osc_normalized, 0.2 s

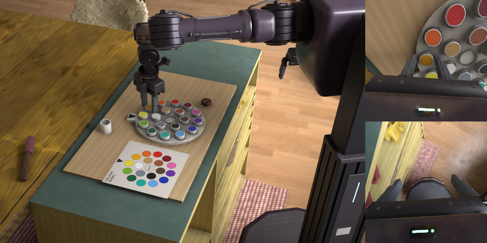R 376 -24 87, 27 1 -96, 1 -100 -1, 110. L 329 533 43, 0 0 -100, -83 -56 0, 42. Base. Camera -1139 718 1100, 78 -16 -61, -19 -98 2

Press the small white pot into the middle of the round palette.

[0.000, 0.000, 0.000, 0.000, 0.000, 0.000, -1.00, 0.000, 0.000, 0.000, 0.000, 0.000, 0.000, 0.24, 0.000, 0.000, 0.000]
